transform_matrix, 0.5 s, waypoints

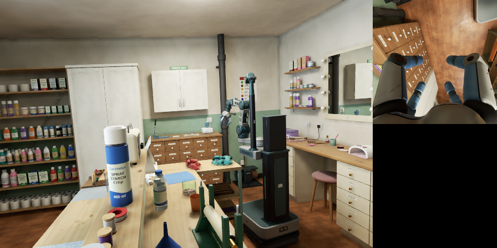R 501 162 288, 35 13 -93, -45 89 -5, 80, tips 0 -49 157, 49 0 157, 0 49 157, -49 0 157. Base. Camera -1763 1377 564, 95 -31 -10, -32 -95 -6
matrix: -0.821 -0.453 0.348 0.501 -0.437 0.890 0.126 0.162 -0.367 -0.048 -0.929 0.288; gripper: 0.080; thumb: 0.000 -0.049 0.157; index: 0.049 0.000 0.157; middle: 0.000 0.049 0.157; ring: -0.049 0.000 0.157
base: 0.000 0.000 0.000

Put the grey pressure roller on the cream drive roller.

matrix: -0.821 -0.453 0.347 0.501 -0.437 0.890 0.126 0.163 -0.366 -0.048 -0.929 0.288; index: 0.050 0.000 0.157; middle: 0.000 0.050 0.157; ring: -0.050 0.000 0.157
base: 0.072 0.003 0.098
